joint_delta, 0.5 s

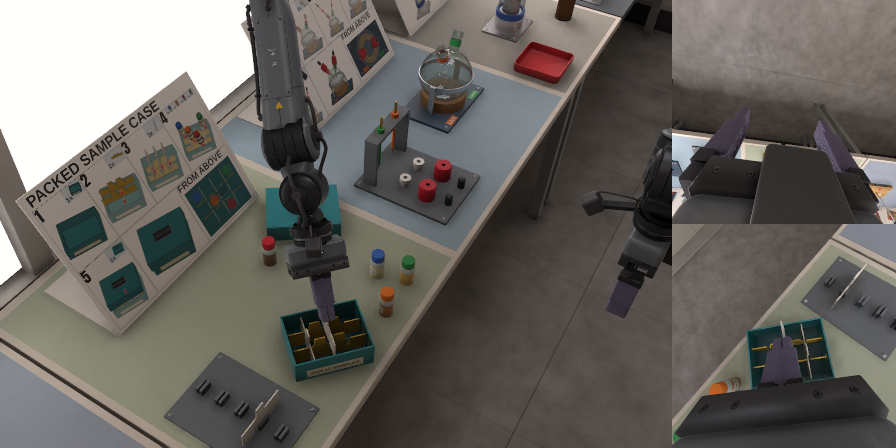R joints -2 72 -44 93 -10 -6 -115, 417 -454 103, 56 19 -80, 32 -95 0, 1. L joints 20 -8 -34 93 11 -114 84, 463 -9 261, 0 -1 -100, 86 -51 1, 94. Torso joints 613. Base. Camera 1167 -409 1112, -69 -3 -73, -4 100 0

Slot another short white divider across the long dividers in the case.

R513447486437506514465499 B500500500
